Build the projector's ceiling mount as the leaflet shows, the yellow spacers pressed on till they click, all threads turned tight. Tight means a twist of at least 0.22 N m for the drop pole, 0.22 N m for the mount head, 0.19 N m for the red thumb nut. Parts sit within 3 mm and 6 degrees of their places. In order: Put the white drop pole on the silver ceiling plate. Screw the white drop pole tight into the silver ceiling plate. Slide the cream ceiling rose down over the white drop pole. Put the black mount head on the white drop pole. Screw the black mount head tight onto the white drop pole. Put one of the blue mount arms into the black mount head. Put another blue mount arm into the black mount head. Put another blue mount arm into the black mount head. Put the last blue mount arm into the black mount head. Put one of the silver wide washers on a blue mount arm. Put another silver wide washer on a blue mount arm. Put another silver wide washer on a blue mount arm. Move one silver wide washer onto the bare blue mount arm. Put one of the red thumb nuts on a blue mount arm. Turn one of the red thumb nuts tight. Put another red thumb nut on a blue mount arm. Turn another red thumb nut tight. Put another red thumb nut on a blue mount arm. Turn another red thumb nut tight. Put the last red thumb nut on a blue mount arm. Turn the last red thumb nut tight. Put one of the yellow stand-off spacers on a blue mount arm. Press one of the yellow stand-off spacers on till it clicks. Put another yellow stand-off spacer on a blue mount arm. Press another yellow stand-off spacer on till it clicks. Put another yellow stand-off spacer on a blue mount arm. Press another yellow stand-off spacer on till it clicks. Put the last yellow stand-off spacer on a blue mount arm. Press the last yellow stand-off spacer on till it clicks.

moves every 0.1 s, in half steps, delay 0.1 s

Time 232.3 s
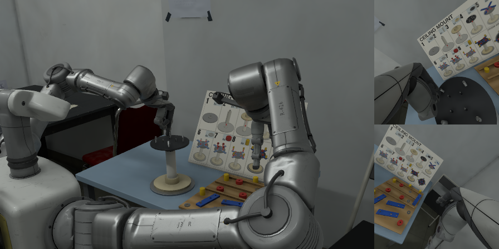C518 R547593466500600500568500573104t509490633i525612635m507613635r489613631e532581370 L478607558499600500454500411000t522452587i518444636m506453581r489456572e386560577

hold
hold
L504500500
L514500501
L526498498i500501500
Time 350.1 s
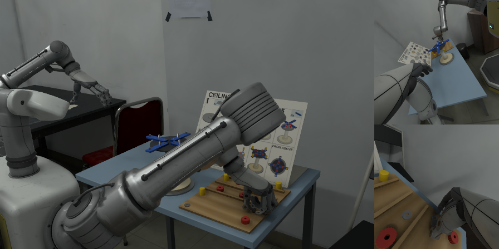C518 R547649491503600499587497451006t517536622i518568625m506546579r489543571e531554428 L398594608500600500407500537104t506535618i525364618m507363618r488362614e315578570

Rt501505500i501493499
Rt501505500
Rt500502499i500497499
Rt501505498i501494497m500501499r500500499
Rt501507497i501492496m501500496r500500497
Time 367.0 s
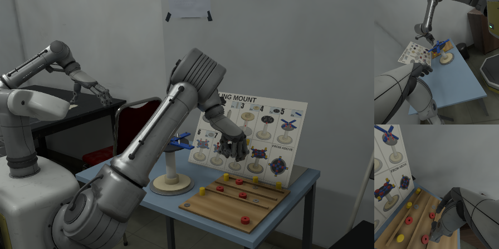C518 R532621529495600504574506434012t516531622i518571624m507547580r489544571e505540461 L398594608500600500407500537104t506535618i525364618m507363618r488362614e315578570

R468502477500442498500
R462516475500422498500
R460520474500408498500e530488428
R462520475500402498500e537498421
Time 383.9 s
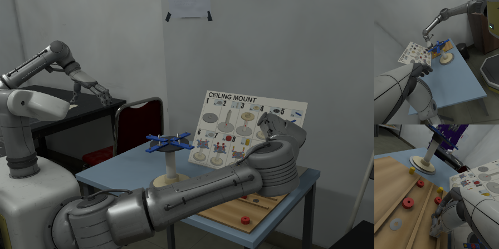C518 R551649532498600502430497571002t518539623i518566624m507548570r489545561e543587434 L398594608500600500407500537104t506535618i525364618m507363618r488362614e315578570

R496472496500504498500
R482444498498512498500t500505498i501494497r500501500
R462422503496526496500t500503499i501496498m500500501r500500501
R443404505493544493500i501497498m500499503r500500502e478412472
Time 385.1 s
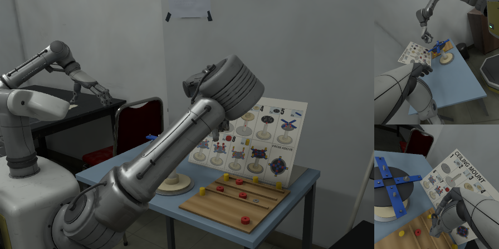C518 R517606536495598482523518596002t518538622i519565624m507548569r489546562e518538432 L398594608500600500407500537104t506535618i525364618m507363618r488362614e315578570

R393486511490554505500e417450553
R413502508494538503500e436468545
R442512503496522504500e461484533
R468514499498510504500
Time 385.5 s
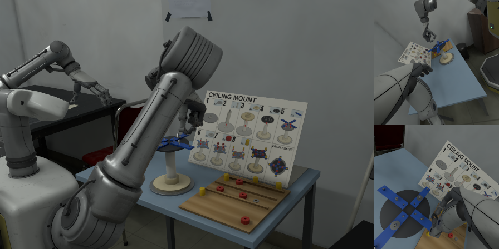C518 R495602538484596479558526577003t518538622i518565624m507549568r489546561e501526441 L398594608500600500407500537104t506535618i525364618m507363618r488362614e315578570

R488508499500504502500
Rt500505498i501496498
Rt500503499i501497499m500499502r500499502
Rt500503499m500499503r500499503
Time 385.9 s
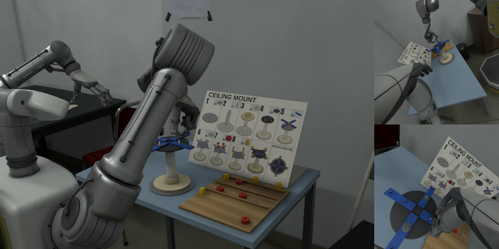C518 R491604538482596479561528574003t518538622i518565624m507549568r489546561e498525443 L398594608500600500407500537104t506535618i525364618m507363618r488362614e315578570

Rt500503499m500499504r500499503
R500498496t500503499r500499502
hold
hold
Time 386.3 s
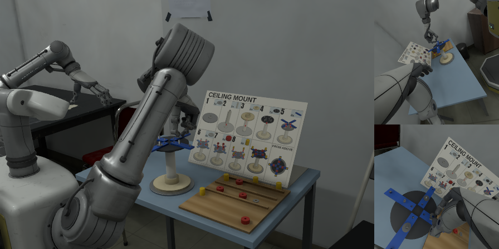C518 R490604539482596479561528574001t518539622i519565624m507547572r489545564e498525443 L398594608500600500407500537104t506535618i525364618m507363618r488362614e315578570

Rt500502499i500498499m500500501r500500501
Rt500500501i499500501m499500508r500499507
Rt501503501i500497501
Rm500500505
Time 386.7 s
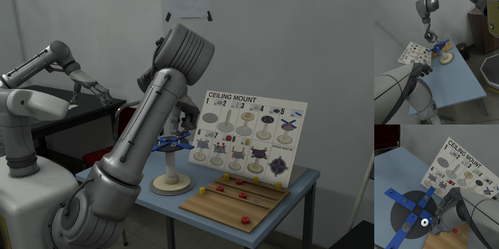C518 R490604538482596479561528574000t518542621i519562623m507547575r489544567e498525443 L398594608500600500407500537104t506535618i525364618m507363618r488362614e315578570

Rt501504500i501495500
Ri500495500
Ri500498499
Rt500504499i500496498m500500498r500500498
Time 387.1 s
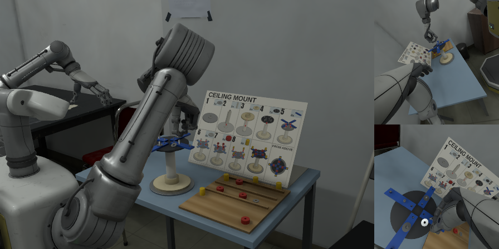C518 R490604538482596479561528574000t519545623i519558624m507547580r489544571e498525443 L398594608500600500407500537104t506535618i525364618m507363618r488362614e315578570

Rm500500497r500500497
Rm500500496r500500497
Rm500500497r500500497
Rm500500497r500501497
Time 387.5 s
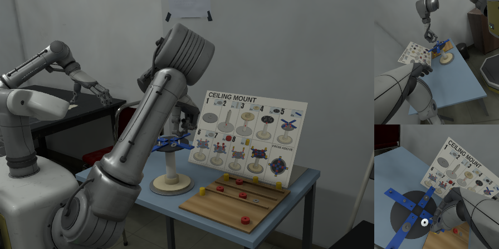C518 R490604538482596479561528574000t519545623i519558624m507547576r489544568e498525443 L398594608500600500407500537104t506535618i525364618m507363618r488362614e315578570

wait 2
Ri500498499
Rt500497499i500503499m500500502r500500502
Rt498489500i499510500r500499504
Rt498485500i499513500m500500502r500499505
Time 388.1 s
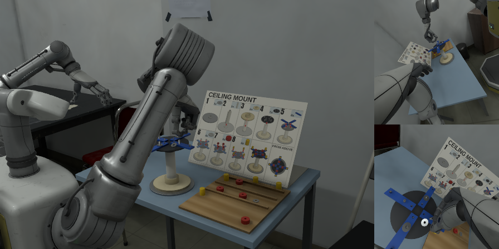C518 R490604538482596479561528574000t519545622i519559624m507547574r489545566e498525443 L398594608500600500407500537104t506535618i525364618m507363618r488362614e315578570

Ri498510500m499500502
Ri499504500m499500504r500500502
hold
hold
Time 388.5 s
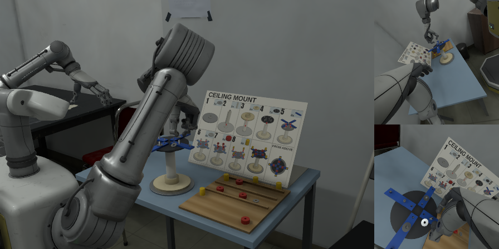C518 R490604538482596479561528574012t516531622i518572624m506547578r489544571e498525443 L398594608500600500407500537104t506535618i525364618m507363618r488362614e315578570

hold
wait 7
R500480496
R500462496
R500454496
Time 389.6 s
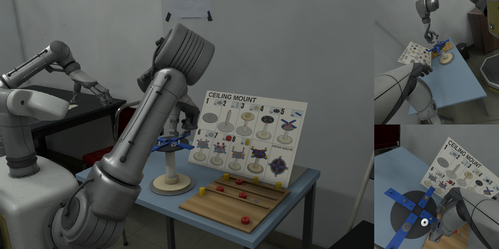C518 R490602538482596479561528574013t516530622i518572624m506547580r489544571e498525443 L398594608500600500407500537104t506535618i525364618m507363618r488362614e315578570

R500460498
R500476498
hold
R500498496
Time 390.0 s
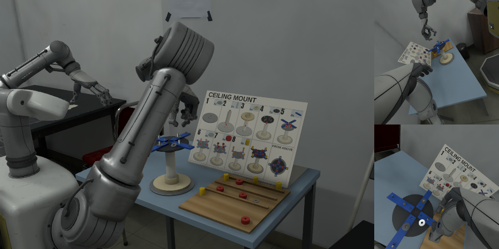C518 R490595538482596479561528574013t516530622i518572624m506547580r489544571e498524441 L398594608500600500407500537104t506535618i525364618m507363618r488362614e315578570

hold
hold
Rt501509502i500507504m500500506r500500501
Rt505529502i498537505m499512535r499500519
Rt510555492i506567492m497558555r497525550
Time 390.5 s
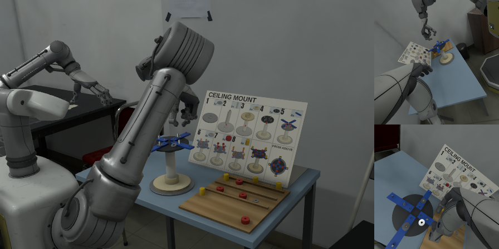C518 R490595538482596479561528574010t517536624i517578627m506546585r489543573e498524441 L398594608500600500407500537104t506535618i525364618m507363618r488362614e315578570

Rt511559481i509565480m498605529r493580550
Rt509542479i509537481m500601490r493607511
Rt505521484i507515487r495580481
Rt502507493i504505495m501512491r499525487
